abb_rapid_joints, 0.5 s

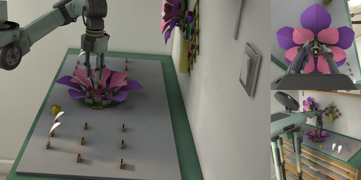R joints -60 106 64 125 -118 -103 49, 568 -35 129, 1 3 -100, -86 50 1, 36. Torso joints 575. Base. Camera 668 -1512 695, 4 92 -39, 100 -1 8
MoveAbsJ [-59.9,106.1,63.6,124.5,-117.8,-102.6,49.2], vmax, fine, tool0;
g_MoveTo 35.6;
Set_torso [574.6];
Set_base [0.0,0.0,0.0];

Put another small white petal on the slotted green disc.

MoveAbsJ [-60.9,106.6,66.2,126.2,-116.7,-99.4,49.6], vmax, fine, tool0;
g_MoveTo 35.1;
Set_torso [573.5];
